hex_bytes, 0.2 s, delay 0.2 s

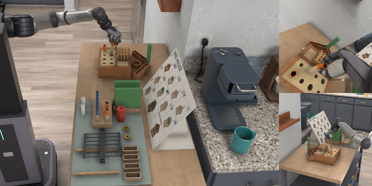R -91 909 1486, -14 98 13, 99 14 -1, 10, tips 13 28 104, 20 50 105, 5 50 105, -8 36 47. Base. Camera 1897, 4 65 76, 100 -6 0

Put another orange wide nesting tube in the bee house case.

80C7EE81778A788801FFF800800800800800800800800800800800800800800800
